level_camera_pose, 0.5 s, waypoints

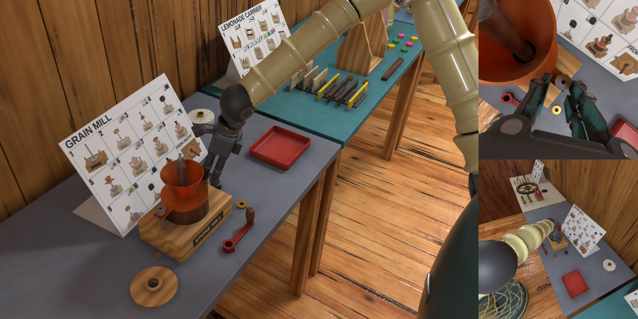R -72 755 877, -30 95 6, 21 0 98, 35. Base. Camera 903, 0 63 77, 100 0 0
R482689469470595506521500598035 B500500500

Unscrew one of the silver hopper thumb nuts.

R482689469470595506521500598000
